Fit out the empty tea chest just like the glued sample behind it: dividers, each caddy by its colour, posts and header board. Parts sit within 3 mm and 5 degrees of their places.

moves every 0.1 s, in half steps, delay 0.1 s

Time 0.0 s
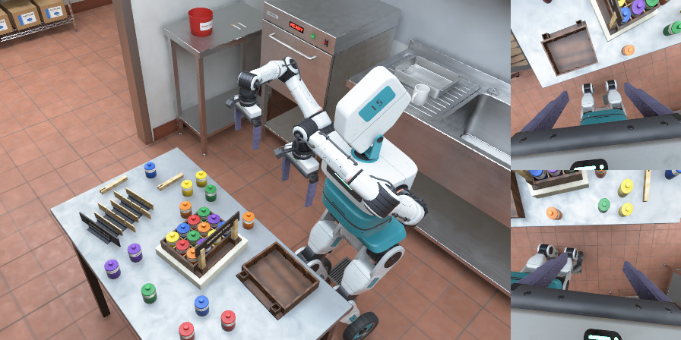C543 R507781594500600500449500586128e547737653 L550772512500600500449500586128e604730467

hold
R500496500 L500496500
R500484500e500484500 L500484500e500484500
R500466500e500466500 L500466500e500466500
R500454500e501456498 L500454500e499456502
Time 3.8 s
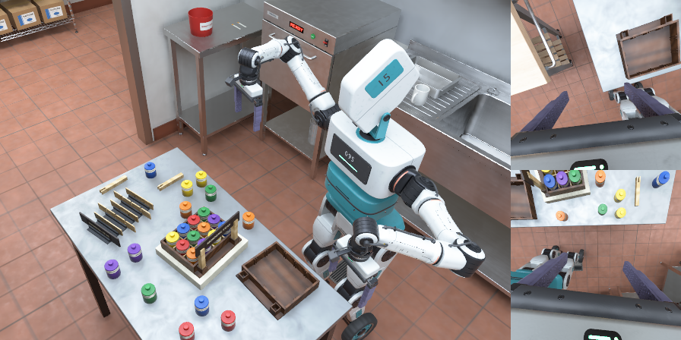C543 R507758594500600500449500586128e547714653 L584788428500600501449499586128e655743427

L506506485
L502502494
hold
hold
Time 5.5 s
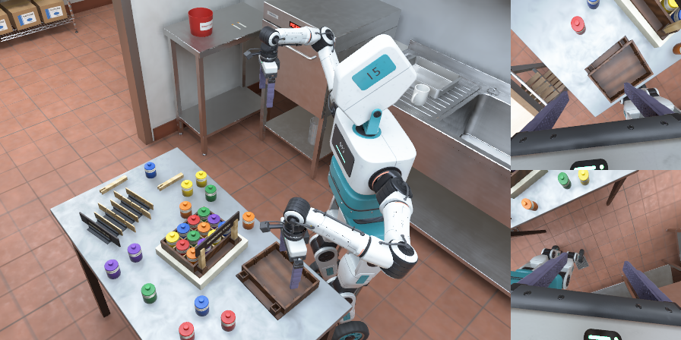C543 R528758637500600500484500599128e587714678 L537790451500600500485500599128e605744426

B500500424
B500500428
B500500433
B500500440
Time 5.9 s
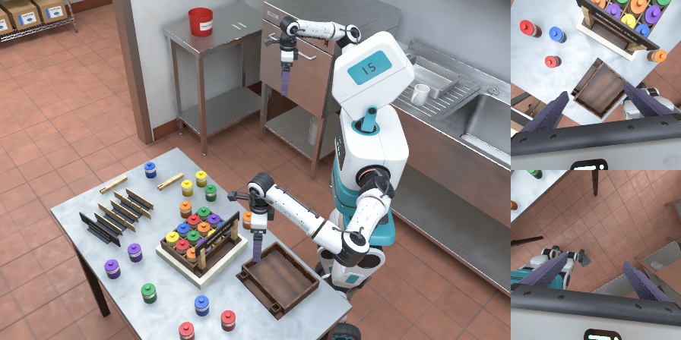C543 R549758659500600500507500600128e615714685 L515790475500600500508500600128e575744435

B500500447
R498500499 B500500456
L499500497 B500500467
B500500478
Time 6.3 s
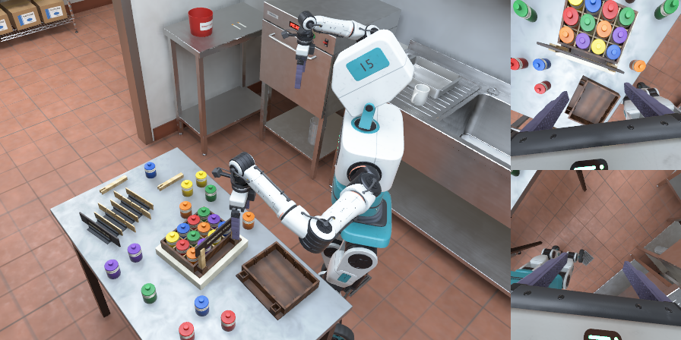C543 R566758670500600500524500597128e636714685 L502790495500600500525500597128e555744446

B500500489
R498500499 L501500498 B503500497
B513500500
L498502499 B525500500
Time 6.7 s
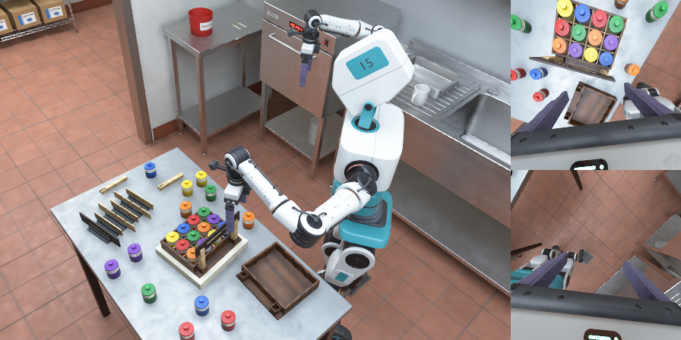C543 R570758673500600500528500596128e641714685 L499790500500600500529500596128e550744449

B537500500
B548500500
B556500499
B561500499
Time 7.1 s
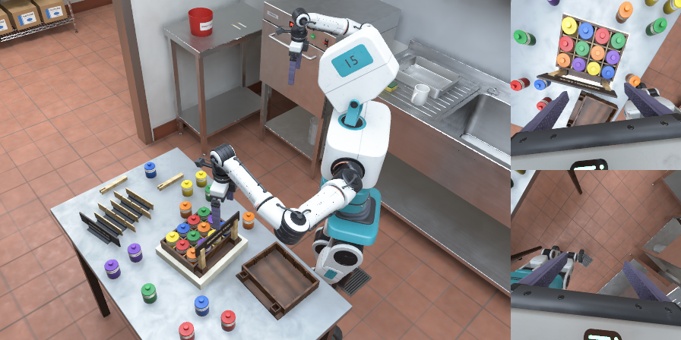C543 R556758677500600500528500596128e626714689 L485790504500600500529500596128e536744453

B563500499
B564500500
B561500500
B556500500
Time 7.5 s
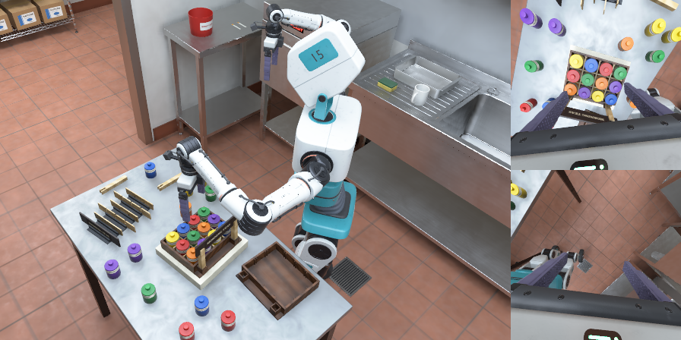C543 R529758685500600500528500596128e600714696 L458790512500600500529500596128e510744461

R501500498 B549500500
B540500500
B529500499
B516500499
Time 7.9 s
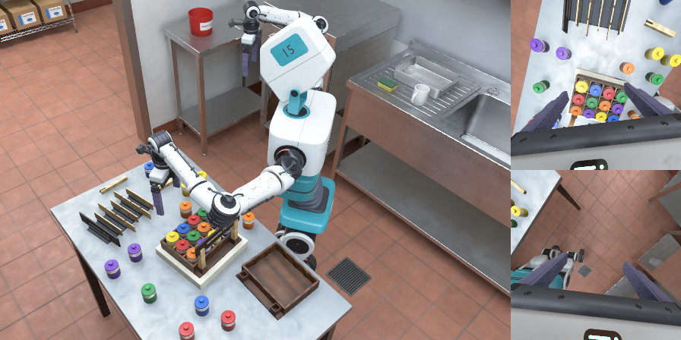C543 R508758691500600500528500596128e579714703 L437790518500600500529500596128e488744467

B505500501
B499500505
B499500510
B500500517
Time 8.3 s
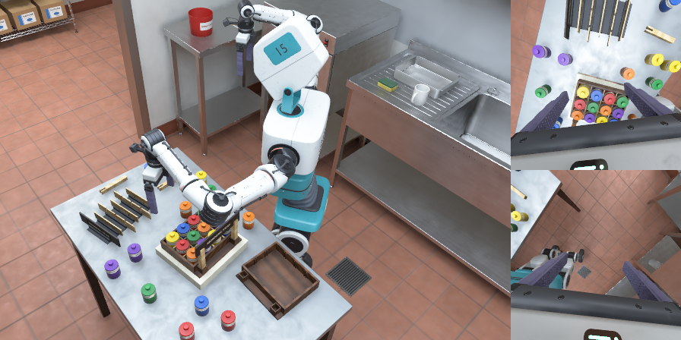C543 R504758692500600500528500596128e574714704 L434790518500600500528500596128e485744468

B501500523
L501500498 B501500529
B501500535
B500500541
